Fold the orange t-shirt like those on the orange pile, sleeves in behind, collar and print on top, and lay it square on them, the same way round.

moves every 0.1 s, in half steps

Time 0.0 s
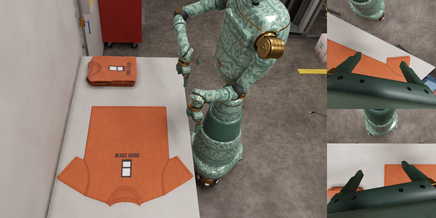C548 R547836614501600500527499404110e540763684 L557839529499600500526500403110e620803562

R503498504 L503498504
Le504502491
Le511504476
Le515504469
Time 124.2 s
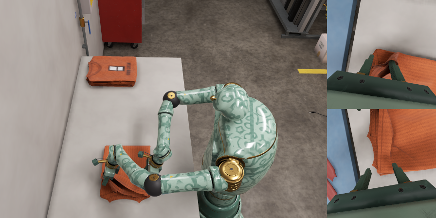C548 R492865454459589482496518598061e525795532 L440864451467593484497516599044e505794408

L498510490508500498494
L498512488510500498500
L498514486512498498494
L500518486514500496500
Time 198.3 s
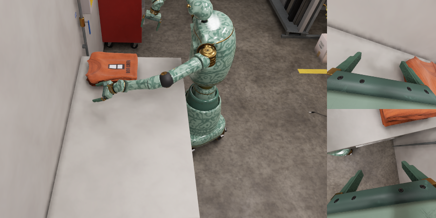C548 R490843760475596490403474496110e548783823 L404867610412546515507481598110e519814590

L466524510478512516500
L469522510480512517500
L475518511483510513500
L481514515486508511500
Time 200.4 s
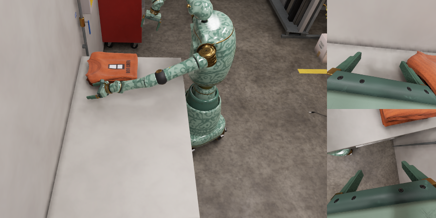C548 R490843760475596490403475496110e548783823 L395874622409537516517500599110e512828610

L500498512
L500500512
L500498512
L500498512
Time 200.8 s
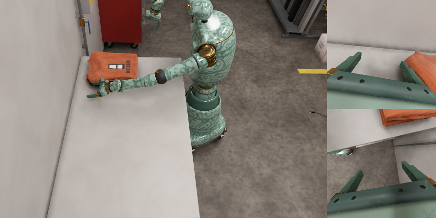C548 R490843760475596490403475496110e548783823 L394874624409537516517500599110e512828611

L498498512
L498498510
L500496510
L500498512
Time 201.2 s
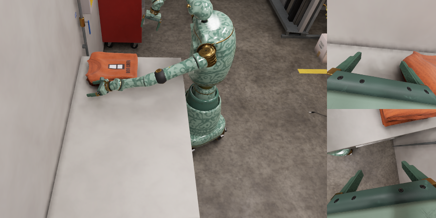C548 R490843760475596490403475496110e548783823 L394874627409537516517500599110e512828613

L500498512
L500498512
L500500512
L498498512
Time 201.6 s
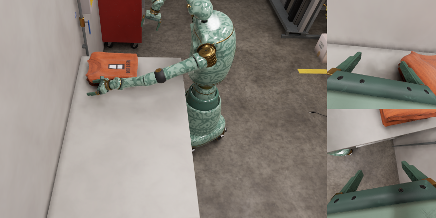C548 R490843760475596490403475496110e548783823 L394874629409537516517500599110e512829614

L500498512
L500496512
L500498510
L500498510498500500500
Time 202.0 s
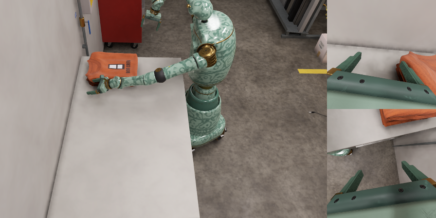C548 R490843760475596490403475496110e548783823 L393874631409537516517500599110e511829615

L500500510
L498498510
hold
hold
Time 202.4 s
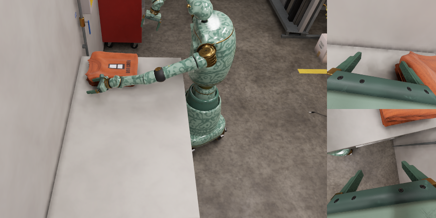C548 R490843760475596490403475496110e548783823 L393874633409538516517500599110e511829617

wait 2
R492500498498502502500
R482502498497506504500
R470502496495508505500 L502500500
R464504495495510507500
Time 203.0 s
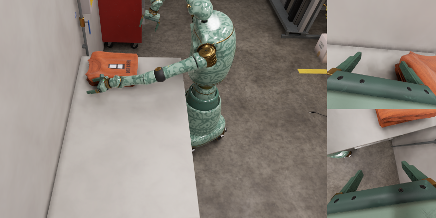C548 R486843760473596489404473500110e546783822 L393874633409538516517500599110e511829617

R458506494492512509500
R453506493492514511500
R442508493489518512500
R436510492489520514500e472504484
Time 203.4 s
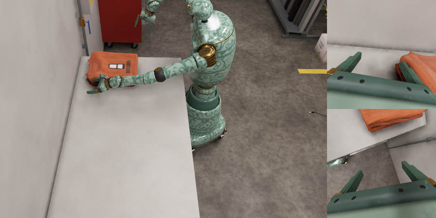C548 R476845758465593487407467512110e542784820 L393874633409538516517500599110e511829617

R434512491489520514500e472504484
R434512491487520514500e472508484
R434512491487522514500
R434514491487522516500
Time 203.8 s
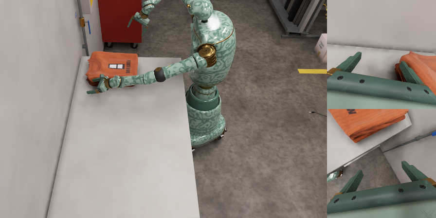C548 R462848756455588485413460529110e536786816 L393874633409538516517500599110e511829617

R433514491487520516500
R436514494489520516500
R436514494489522516500
R436514492487522516500
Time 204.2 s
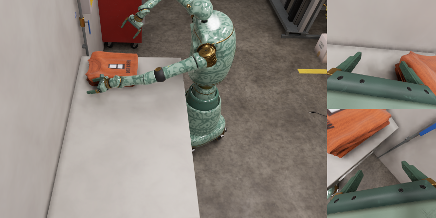C548 R448852755444581486423455546110e529790812 L393874633409538516517500599110e511829617

R438516494487522516500
R440516494487522516500
R440516492483520513500
R440518492477516512500
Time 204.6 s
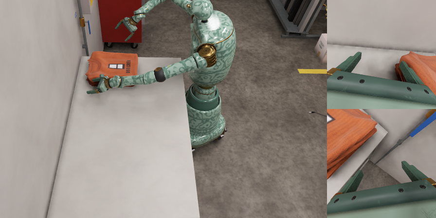C548 R435856753434574487436454562110e523796807 L393874633409538516517500599110e511829617

R440520492475516513500e481536482
R440522492473516513500
R440522492473514513500
R440526492471514513500
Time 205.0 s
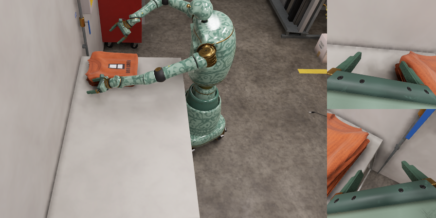C548 R422861751427566481447463576110e518804802 L393874633409538516517500599110e511829617

R442526493471516515500
R442524493471516515500
R444524493473514513500
R448524494473514513500
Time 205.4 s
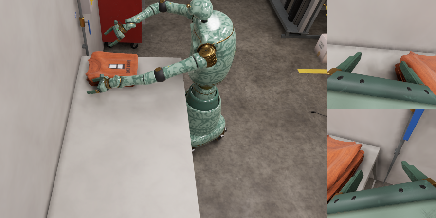C548 R409866749420555477459476588110e515816795 L393874633409538516517500599110e511829617

R450524494471516513500
R454524495471516513500
R458522494473516513500
R464522495475514511500
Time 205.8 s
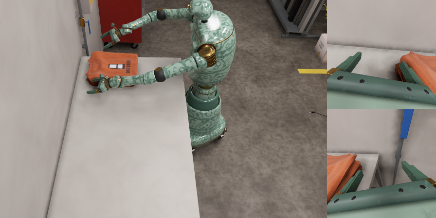C548 R400872748413544476470492595110e513828785 L393874633409538516517500599110e511829617

R471518494482510509500 L502498500
R479516494489506506500
R485512491
R490510488
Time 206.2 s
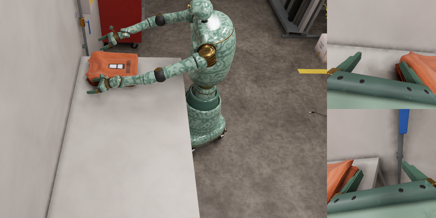C548 R395876746410538477475500597110e511832776 L393874633409538516517500599110e511829617

R494504491
R497504493500502500500
R499500496
hold
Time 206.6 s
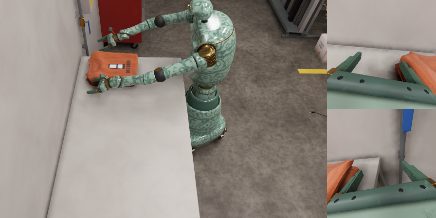C548 R394877744410538477476500597110e510833772 L393874633409538516517500599110e511829617

hold
hold
R500500498
R499500494
R500498490
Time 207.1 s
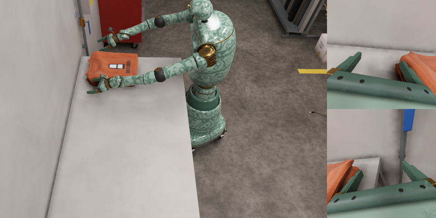C548 R393877743410538477476500597110e510833771 L393874633409538516517500599110e511829617

R500498490
R500500488
R498498489
R498498489
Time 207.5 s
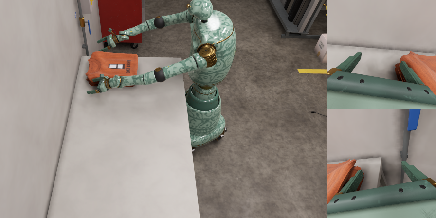C548 R393877741410538477476500597110e509833769 L393874633409538516517500599110e511829617

R498498489
R500500488
R500498488
R500498488
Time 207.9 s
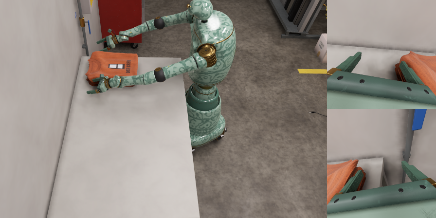C548 R393877739410538477476500597110e509833767 L393874633409538516517500599110e511829617

R498498489
R498500487
R498498487
R500498490
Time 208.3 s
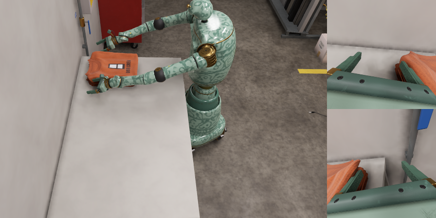C548 R392877736410538477476500597110e509833764 L393874633409538516517500599110e511829617

R500498490
R500500488
R499500485
R502498500
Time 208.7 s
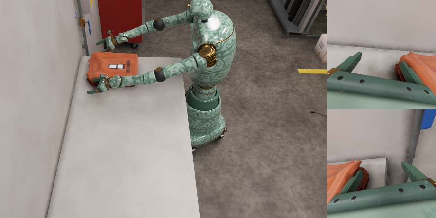C548 R392877734410537478476500597110e508833762 L393874633409538516517500599110e511829617

R503500507
hold
hold
hold
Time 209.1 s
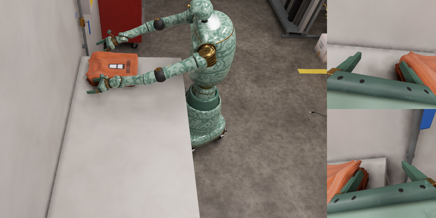C548 R392877735410537477476500597110e508833763 L393874632409538516517500599110e511829617

hold
R499498504 L501498496
R498498508 L500498490
R500498512 L501498484
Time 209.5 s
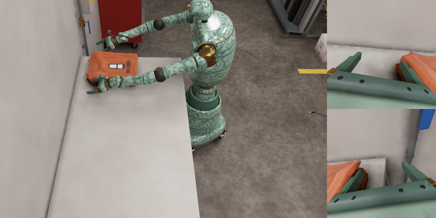C548 R392877736410538477476500597110e508832763 L393874632409538516517500599110e511829617

R500498518 L502498480
R502496521 L505498476
R504494521 L505498474
R508496524 L507498473
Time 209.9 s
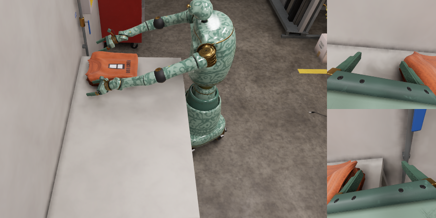C548 R392876740410538477476500597110e509832766 L393874627409538516517500599110e511828614

R511496525 L509496467
R515490525502500498500 L514492468501498496500
R522484525503502494500 L523486468499498494500
R528478524502502490500 L532480472499498494500
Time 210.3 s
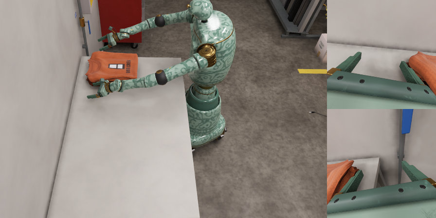C548 R395875745411540479476499597110e511833776 L396873620409540515516500599110e514825605

R536472523502502490500 L540474471500498492500
R542468523502502490500 L546468474500498492500
R546466523502502490500 L549466477498498491500
R547466521502502488500e521466559 L551466477498498491500
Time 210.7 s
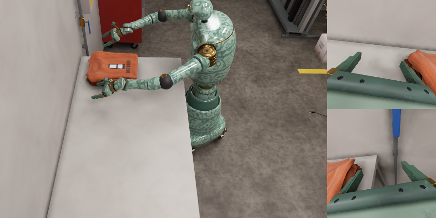C548 R403869750413546481478500598110e516830790 L405867615411545513514500599110e520819590

R549466520502502488500e520462555 L552468476498498489500
R551468518503502486500 L554468476499498485500e532456453
R555470521502502482500 L556470476499498484500e535452456
R557470521502504482500 L559470479500498482500e532450461
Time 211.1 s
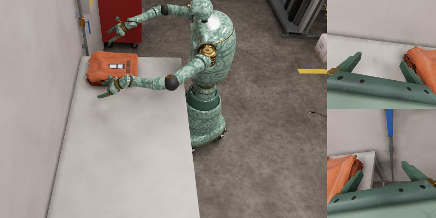C548 R414862755418555484480500598110e520822801 L416860610416553510512500599110e527810580

R559470520503504482500 L563470480498496479500
R563470521503502482500 L569468481498496479500
R567468521502502482500 L571468481498498481500
R571468524502504482500 L573466482498498481500
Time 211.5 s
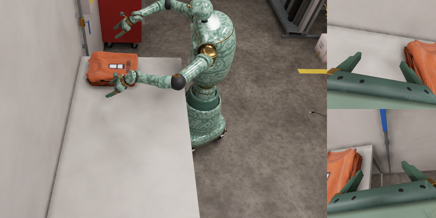C548 R427855759425564487483500598110e526815810 L430854606423563508510500600110e536801572

R573466523502504480500 L577466482498496479500
R575466523502502480500 L581464483498496479500
R577466523503502482500 L582462486498498479500
R575468521503502484500 L580464487498498481500
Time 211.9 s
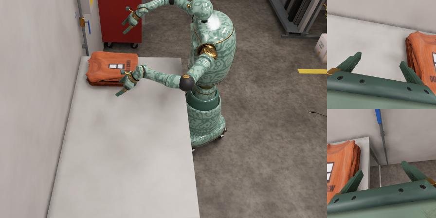C548 R442848765433573490485500599110e534808818 L447846602432573505507500600110e547796565

R570470518503502484500 L574466488499498484500
R562474516501504486500 L565470490499498485500
R553478512500502488500 L554476492498498487500
R543482510502502490500 L544480494500498490500
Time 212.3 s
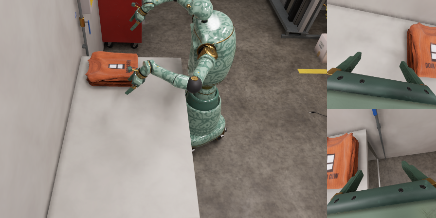C548 R456843768440579492487500599110e541805822 L461840600439580503506500600110e556795561

R531486508502502492500 L534486494500498492500
R518492503 L519492496499498494500
hold
hold
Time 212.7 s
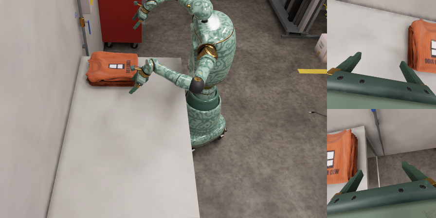C548 R460841769442581493488500599110e543803823 L466838600443582502505500600110e559795560

hold
L500498500
hold
hold
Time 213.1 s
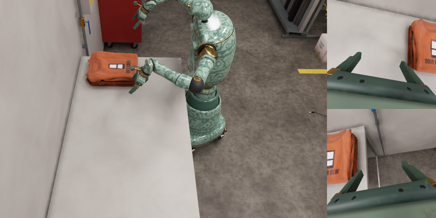C548 R460841769442581493488500599110e543803823 L466838600443582502505500600110e559795560

hold
hold
hold
hold
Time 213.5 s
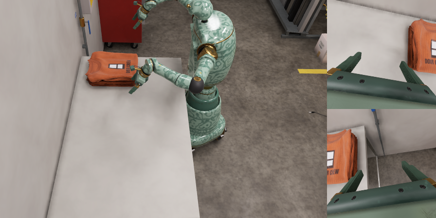C548 R460841769442581493488500599110e543803823 L466838600443582502505500600110e559795560

done
